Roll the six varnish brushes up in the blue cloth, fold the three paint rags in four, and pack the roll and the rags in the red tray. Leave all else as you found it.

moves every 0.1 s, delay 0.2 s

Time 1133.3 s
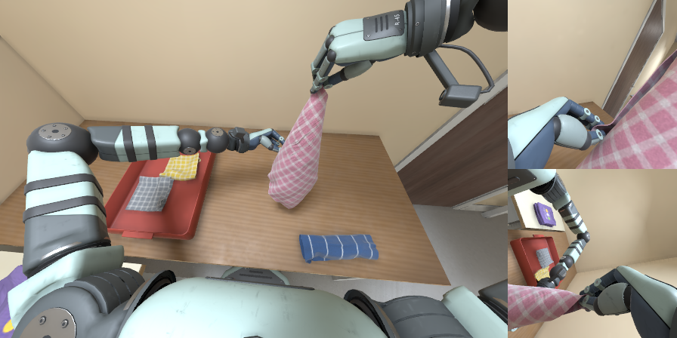C555 R528537320472585544404471495000t515534605i521541605m504532602r492536546e609529255 L524594332584531455453500412000t513468605i520457606m505457606r492466555e410559302 E505555

Lt501487496i498504499m499507497r500500499
Lt502480492i496508497m498511494r500500497
Lt503475489i496511495m497514492
hold
Lr500500498
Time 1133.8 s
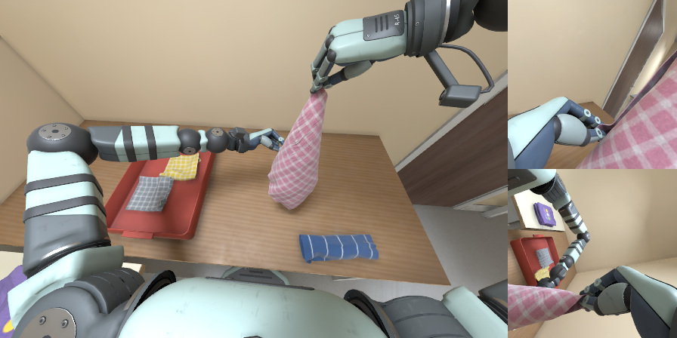C555 R528537320472585544404471495000t515534605i521541605m504532602r492536546e609529255 L524594332584531455453500412000t512468606i520459605m506458607r492466554e410559302 E505555

Lr500500498
Lm497513493r500500498
Lr500500498
Lr500500498
Lr500500498
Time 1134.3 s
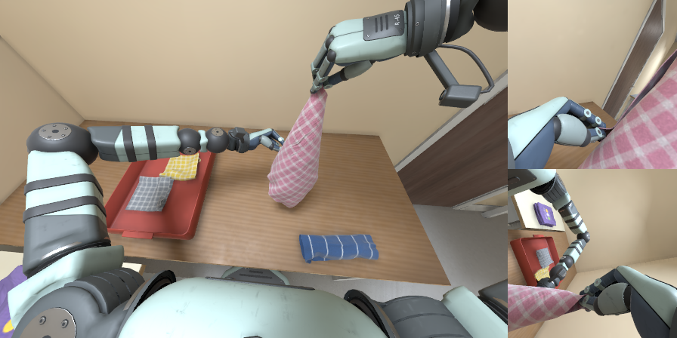C555 R528537320472585544404471495000t515534605i521541605m504532602r492536546e609529255 L524594332584531455453500412000t513467605i522461605m506459607r492466551e410559302 E505555

Lr500499498
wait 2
Lr500499499
hold
L499499500501501501500r500499499
R502500498500499499500 L499498506502502503500
